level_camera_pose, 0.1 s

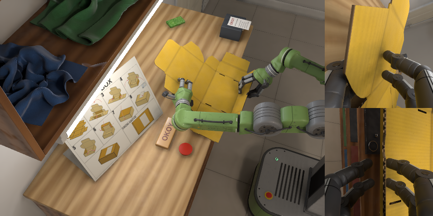R 385 1126 919, -62 77 -12, -76 -57 32, 17, tips 19 -16 146, 18 17 146, -18 16 146, -18 -15 146. L 91 1058 909, 2 28 96, 41 -88 25, 10, tips 18 13 147, 18 -13 147, -18 -13 147, -18 13 147. Base. Camera 1999, 0 81 59, 100 0 0
R596781480438577488424443532017t500500500i500500500m500500500r500500500 L523765477502528596541412525010t500500500i500500500m500500500r500500500 B500500500

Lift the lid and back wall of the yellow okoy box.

R598779479438577488424443532023t500497500i500504500m500504500r500496500 L523765477502528596541412525011i500499500r500501500
